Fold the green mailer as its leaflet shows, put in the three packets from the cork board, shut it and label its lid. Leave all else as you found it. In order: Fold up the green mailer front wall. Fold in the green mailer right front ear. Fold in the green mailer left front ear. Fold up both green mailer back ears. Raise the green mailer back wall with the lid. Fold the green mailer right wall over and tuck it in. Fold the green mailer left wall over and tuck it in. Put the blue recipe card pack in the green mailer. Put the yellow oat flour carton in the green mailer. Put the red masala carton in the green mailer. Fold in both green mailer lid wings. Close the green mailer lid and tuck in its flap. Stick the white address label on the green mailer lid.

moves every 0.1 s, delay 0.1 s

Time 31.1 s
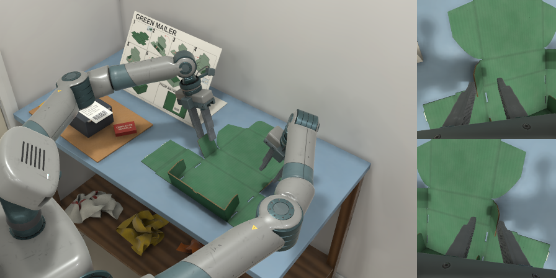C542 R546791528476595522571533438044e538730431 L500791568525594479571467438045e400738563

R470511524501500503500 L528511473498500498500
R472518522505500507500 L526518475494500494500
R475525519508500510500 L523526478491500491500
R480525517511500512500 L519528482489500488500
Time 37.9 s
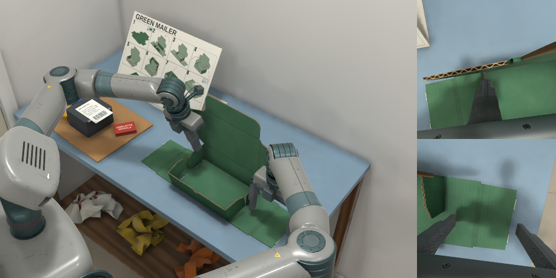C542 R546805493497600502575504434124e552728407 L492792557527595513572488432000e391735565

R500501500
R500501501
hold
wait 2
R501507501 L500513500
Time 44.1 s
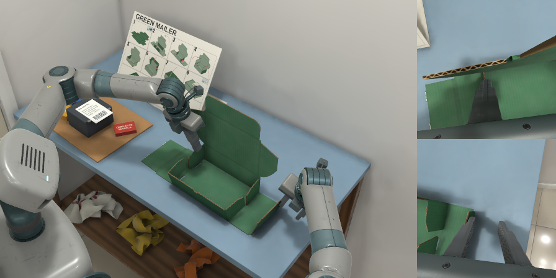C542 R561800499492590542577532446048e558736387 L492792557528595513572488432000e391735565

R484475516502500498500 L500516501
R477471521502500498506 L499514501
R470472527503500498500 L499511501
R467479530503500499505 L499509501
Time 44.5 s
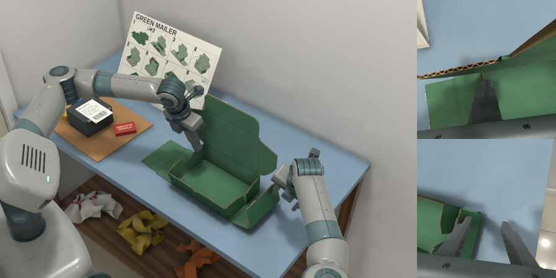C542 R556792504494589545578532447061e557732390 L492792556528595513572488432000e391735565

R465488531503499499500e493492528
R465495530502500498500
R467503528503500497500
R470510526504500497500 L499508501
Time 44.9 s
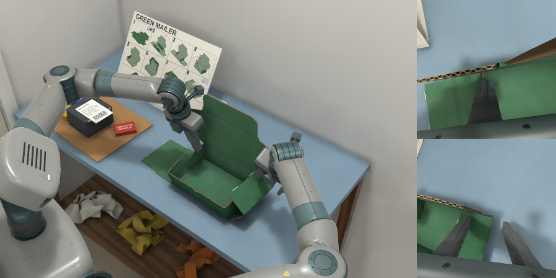C542 R544787514496588547579532448066e555729398 L492792556527595513572488432000e391734565

R476515521504500496500
R481517516505501493497
R487518510505502489500
R493521505505504484493
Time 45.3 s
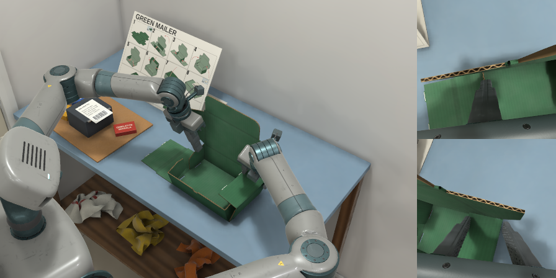C542 R535790522501586552580530449065e553731405 L492792556528595512572488432000e391734565

R498524501505506481500
R503528498505507478487
R508533496504509477500
R511541496502511477475e489524522
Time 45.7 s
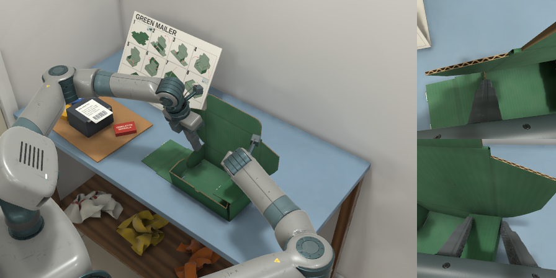C542 R532791525523575562582519446058e552735407 L492792557528595514572488432000e391734565

R515546495499512479500
R520550493495512482465
R503504503499499502500 L503503503500500500500
R503504503495497506500
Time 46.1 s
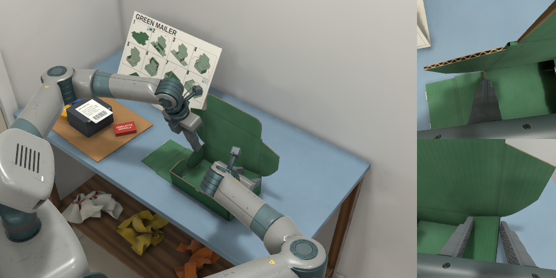C542 R532791525541561568580512441055e550739409 L491792556528595514572488432000e391735565

hold
R496510502493499499522
hold
L498502501500500500500
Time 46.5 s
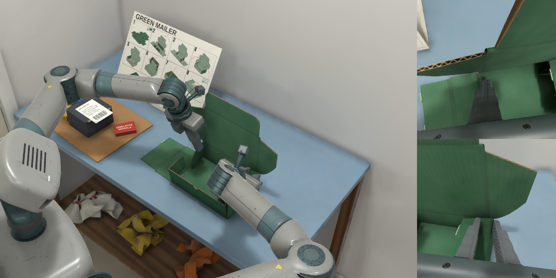C542 R533790525535564568580516443055e551738408 L493792557528595514572488432000e391734565

hold
hold
hold
hold
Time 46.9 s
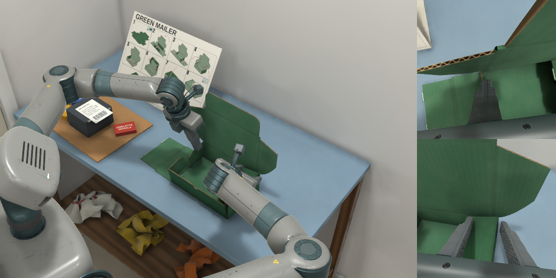C542 R532791526536565567580515443057e551738408 L492792558528595514572488432000e390734565

hold
hold
hold
hold
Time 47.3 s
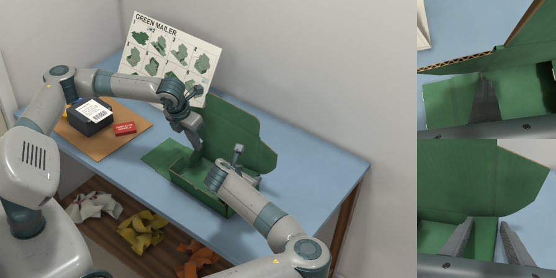C542 R532791526536565567580515443057e551738408 L492792558528595514572488432000e390734565

hold
hold
hold
hold
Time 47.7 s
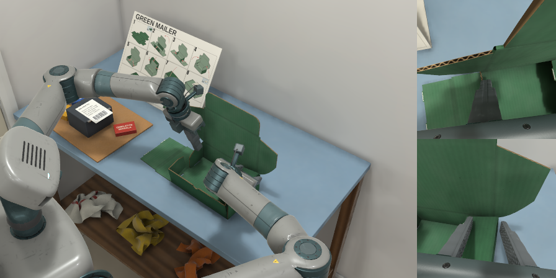C542 R532791526536565567580515442057e551738408 L492792558528595514572489432000e390734565

hold
hold
hold
hold
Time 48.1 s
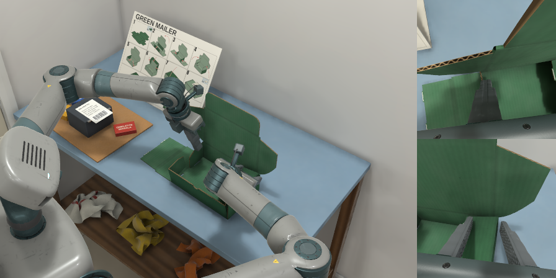C542 R532791526536565567580515442057e551738408 L492792558528595514572489432000e390734565

hold
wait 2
R506505494 L500503500
R509505491e503498493 L499504500
R513505488e504498490 L498505501
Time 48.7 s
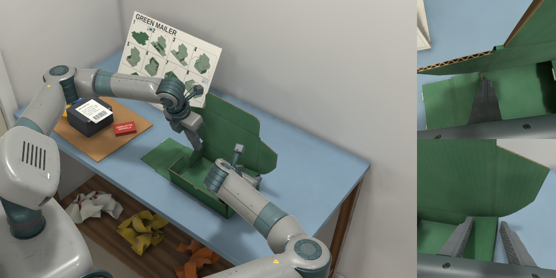C542 R532791526536565567581515443057e551738408 L492792558528595514572488432000e390734565

R514506487497499501500e505494488 L497506502
R513505489493496508500e506487486
R511502491487492515505
R509498493484489521500
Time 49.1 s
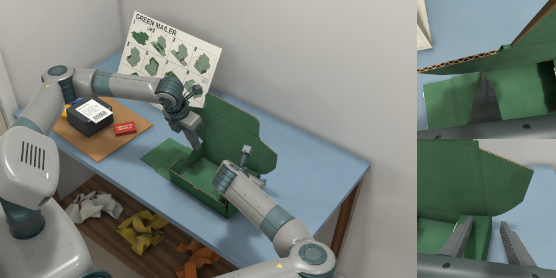C542 R536790523530568566581518445058e553735404 L491792558529595514572488432000e389734566

R506493495485488522503
R503491497490491516500
R500492499
hold
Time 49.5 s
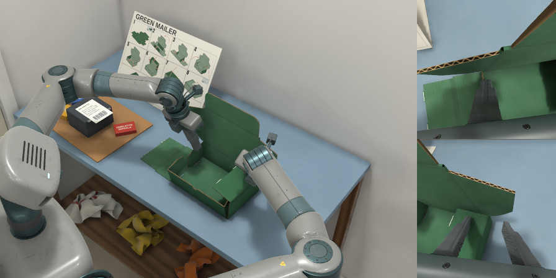C542 R538789521506582557583528451066e554728401 L491792558528595514572488432000e389734566

R500499500500500501500
hold
hold
hold
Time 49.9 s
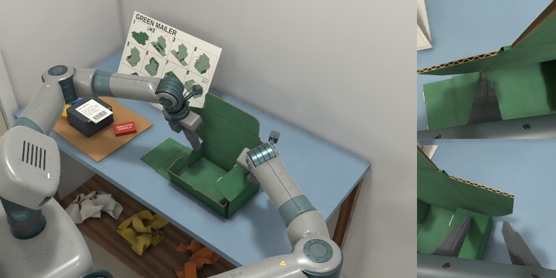C542 R538788522504582557583529452066e554727401 L491792558528595514572488432000e389734566

hold
R500500499
hold
R500500498
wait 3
R499502500501501498500
R497504500502502496490
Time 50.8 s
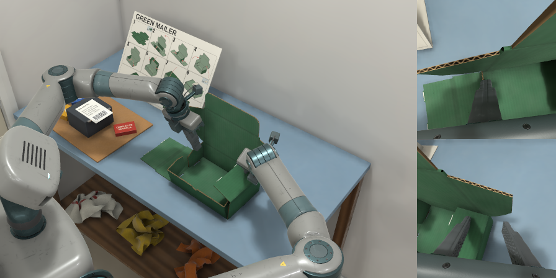C542 R538788521504582557583529451066e554727401 L491792558528595514572488432000e389734566

R495507501502502494500
R494508503502503492489
R494510505501504491500
R495511506501505490500
